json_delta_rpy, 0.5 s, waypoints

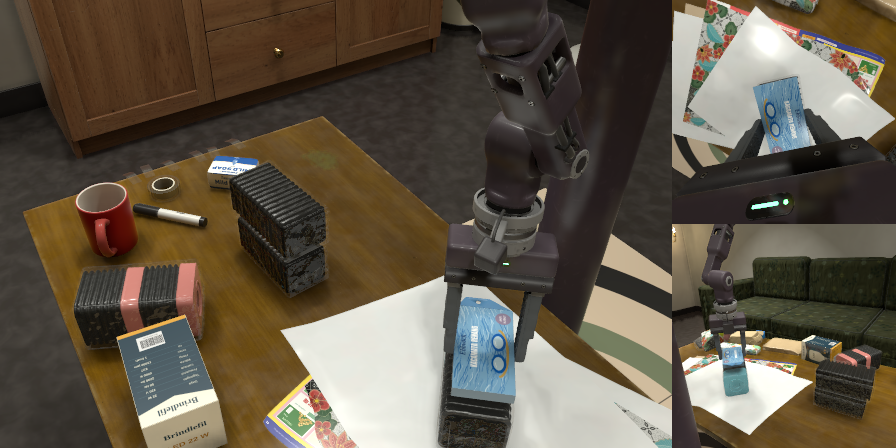R 200 241 121, 5 14 -99, 95 -30 1, 68. Camera 426 722 720, -9 -77 -64, -99 13 -2

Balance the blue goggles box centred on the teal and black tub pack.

{"arm": {"position": {"x": 0.3, "y": -0.7, "z": -20.4}, "rotation": {"roll": 0.1, "pitch": 0.5, "yaw": -0.1}, "grip": 0.60}}
